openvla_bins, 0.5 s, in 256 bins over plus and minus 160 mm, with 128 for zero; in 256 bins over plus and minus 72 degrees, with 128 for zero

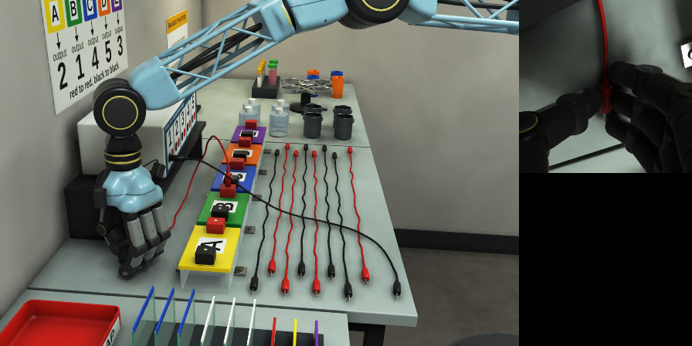R -232 150 969, -1 93 36, 86 20 -48, 6, tips 0 -15 175, 30 11 177, 0 14 178, -30 11 177. Base. Camera 550, 2 -92 -39

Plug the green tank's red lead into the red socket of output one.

106 131 119 125 156 142 7 128 128 128 128 128 128 128 129 129 128 128 129 128 128 128
